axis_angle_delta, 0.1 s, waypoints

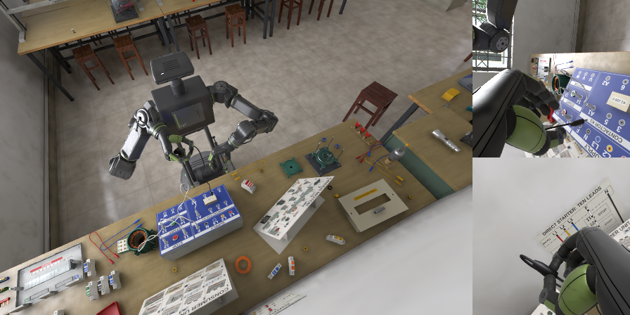R 518 -58 1403, 55 80 -24, 83 -56 0, 0, tips 18 36 106, 19 56 107, 6 45 63, -10 43 56, -22 42 51. L 468 29 1148, 47 -35 -81, 59 81 -1, 25, tips 15 -27 124, 21 -67 126, 4 -67 126, -13 -67 121, -27 -69 109. Base. Camera 942 -69 2018, -48 18 -86, 43 90 -4

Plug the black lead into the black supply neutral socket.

right position: -0.2 -0.1 0.0; thumb: 0.2 1.0 -0.5; index: 0.2 -1.0 -0.5; middle: 0.0 0.0 0.0; ring: 0.0 0.0 0.0; little: 0.1 0.0 0.0
left position: -0.2 -0.1 0.0; rotation: 0.70 -0.72 0.05 0.6; gripper: 2.5; thumb: 0.0 0.0 0.0; index: 0.0 -0.1 0.0; middle: 0.0 0.0 0.0; ring: 0.0 0.0 0.0; little: 0.0 0.0 0.0
